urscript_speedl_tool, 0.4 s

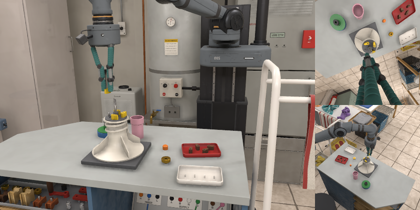R -167 192 896, 1 100 0, 100 -1 9, 13. Camera 436, -1 28 96, 100 2 0

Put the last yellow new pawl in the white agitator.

speedl(in_tool([0.006, -0.007, 0.147, 0.02, 0.00, 0.07]), a=5)
rq_move(237)
